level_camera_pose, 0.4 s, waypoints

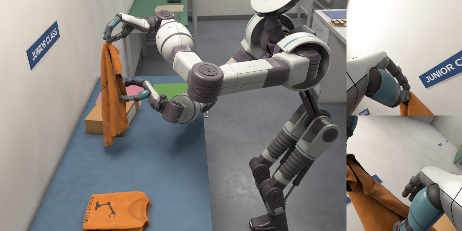R -254 777 1558, -100 0 1, 1 -34 94, 64, tips 21 16 153, 30 100 154, 6 100 155. L -287 523 1535, -73 57 -38, 51 82 26, 0, tips 23 -52 153, 31 -70 154, 6 -61 154. Base. Camera 1892, -2 51 86, 100 4 0
R437694639400500501501466594064t500500500i500500500m500500500 L428631634427557462551582526000t500500500i500500500m500500500 B500500500

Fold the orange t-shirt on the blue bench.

R434694640400500501501466594064 Lt502475489i499515494m501508496
